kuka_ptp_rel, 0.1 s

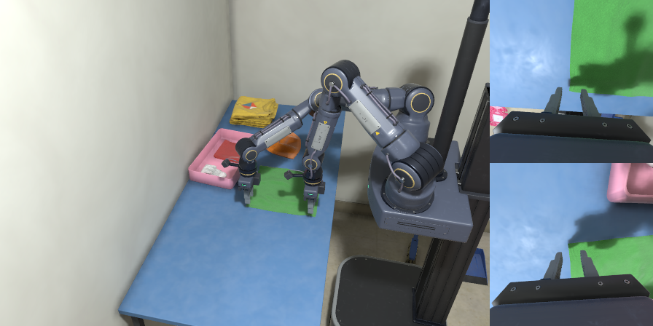R joints -18 95 23 30 -46 69 38, 608 89 49, 0 0 -100, 2 -100 0, 35. L joints -35 65 -25 115 19 13 5, 367 83 48, -3 0 -100, 3 -100 0, 36. Torso joints 590. Base. Camera 246 1287 1159, 24 -76 -60, -96 -27 -3

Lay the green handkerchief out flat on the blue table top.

R: PTP_REL {A1 0.07, A2 0.28, A3 -0.07, A4 -0.16, A5 0.01, A6 -0.14, A7 -0.09}
L: PTP_REL {A1 0.07, A2 0.45, A3 0.21, A4 -0.18, A5 0.11, A6 -0.24, A7 0.09}
L: GRIP(32.6)
